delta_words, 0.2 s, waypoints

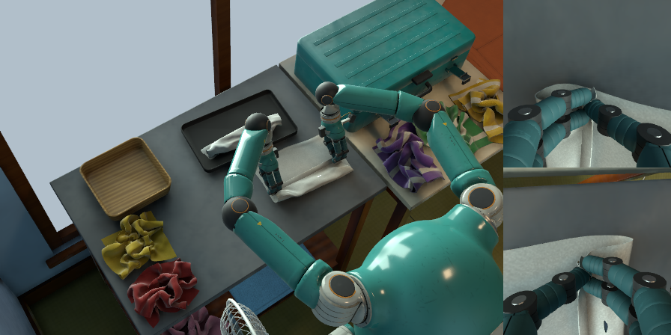R 305 1662 1064, 21 91 -36, 47 -42 -78, 0, tips 0 -7 144, 12 4 146, -12 3 146. L 99 1660 946, 21 91 -36, -48 42 77, 0, tips 0 6 144, 12 -4 146, -12 -5 146. Base. Camera 2466, 2 85 52, 100 -2 0

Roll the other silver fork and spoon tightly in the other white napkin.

R up 2 open 22t500485502i500517501m500518501 L left 1 up 2 cw 1 tipright 1 open 22t500515501i500483500m500484500 B500500500
